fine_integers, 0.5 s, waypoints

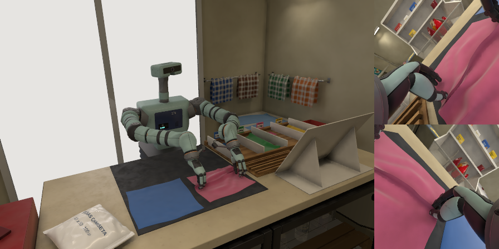R 702 -104 7, 2 -1 -100, 100 -6 2, 0, tips 13 35 103, 17 47 104, 3 47 104. L 707 92 13, 13 -1 -99, -99 6 -13, 25, tips 12 -18 105, 18 -55 105, 3 -56 105. Base. Camera 1540 -539 589, -86 40 -31, 43 90 -5
70199,-10395,674,22738,21450,104,0,1291,3482,10290,1698,4672,10395,288,4736,10417,70716,9171,1292,-20845,22199,-1467,2530,1232,-1765,10549,1812,-5547,10548,326,-5564,10523,0,0,0

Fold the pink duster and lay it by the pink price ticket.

70210,-10398,653,22739,21452,108,0,1495,4822,9729,1664,3830,10067,326,4377,10270,69905,9190,3361,-21200,22701,-502,3373,1296,-1561,10504,1812,-6247,10548,326,-6264,10523,3,-9,0
